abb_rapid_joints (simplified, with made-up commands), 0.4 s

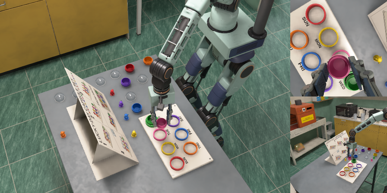R joints -35 46 -6 81 13 49 -53, 533 338 937, 2 12 -99, 97 -24 -1, 46. Torso joints 399. Base. Camera 955 1077 2160, -27 -57 -78, -90 43 0
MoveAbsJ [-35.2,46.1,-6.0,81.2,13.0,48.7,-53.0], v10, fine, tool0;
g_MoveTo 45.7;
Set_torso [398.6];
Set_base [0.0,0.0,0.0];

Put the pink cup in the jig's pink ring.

MoveAbsJ [-34.4,48.2,-5.3,82.3,13.2,45.6,-53.9], v80, fine, tool0;
g_MoveTo 38.6;
